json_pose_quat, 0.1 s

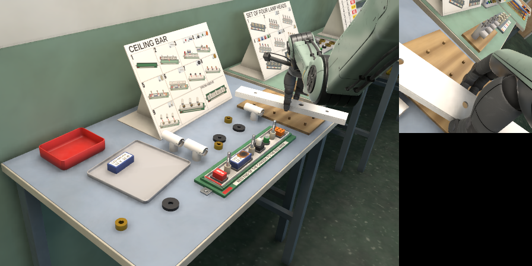R 448 -638 80, 0 1 -100, 15 -99 -1, 52, tips 20 20 149, 31 91 150, 8 91 150, -13 51 67. Base. Camera 57 527 624, 47 -73 -50, -82 -57 7
{"arm": {"position": [0.448, -0.638, 0.080], "rotation": [0.007, -0.997, -0.076, -0.002], "gripper": 0.052, "thumb": [0.020, 0.020, 0.149], "index": [0.031, 0.091, 0.150], "middle": [0.008, 0.091, 0.150], "ring": [-0.013, 0.051, 0.067]}, "base": [0.000, 0.000, 0.000]}

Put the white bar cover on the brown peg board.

{"arm": {"position": [0.449, -0.647, 0.057], "rotation": [0.003, -1.000, -0.019, 0.000], "gripper": 0.037, "thumb": [0.022, 0.048, 0.143], "index": [0.029, 0.075, 0.147], "middle": [0.007, 0.076, 0.146]}}
